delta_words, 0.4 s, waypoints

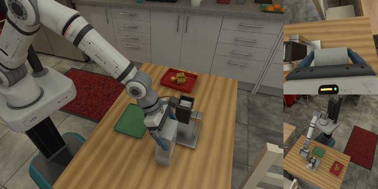R 74 548 390, 45 87 -20, -40 0 -92, 110. Camera 707, -4 67 74, 100 5 0

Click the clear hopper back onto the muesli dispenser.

R right 3 down 4 near 1 tipaway 0 close 26
